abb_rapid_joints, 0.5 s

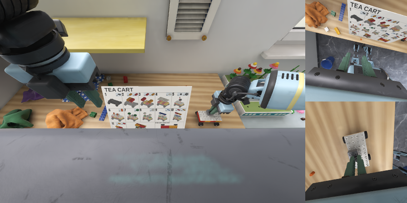R joints 110 63 -125 113 -99 62 -39, 392 -344 100, 0 0 -100, -100 0 0, 8. L joints 125 45 -76 136 -59 98 96, 259 162 403, 0 0 -100, 0 -100 0, 35. Torso joints 491. Base. Head 0 57. Camera 119 0 621, 55 0 -84, 0 -100 0
T_ROB_R: MoveAbsJ [110.3,62.8,-124.7,112.9,-99.0,62.3,-38.8], vmax, fine, tool0;
T_ROB_R: g_MoveTo 8.4;
T_ROB_L: MoveAbsJ [124.9,44.7,-75.9,136.3,-58.6,98.0,96.0], vmax, fine, tool0;
T_ROB_L: g_MoveTo 34.7;
Set_torso [490.9];
Set_base [0.0,0.0,0.0];
Set_head [0.0,57.0];

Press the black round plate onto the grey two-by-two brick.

T_ROB_R: MoveAbsJ [109.5,62.5,-124.8,112.4,-99.5,61.6,-38.7], vmax, fine, tool0;
T_ROB_R: g_MoveTo 0.0;
T_ROB_L: MoveAbsJ [124.8,44.7,-75.9,136.2,-58.6,98.0,96.0], vmax, fine, tool0;
Set_base [0.1,0.0,0.0];
Set_head [0.1,56.8];
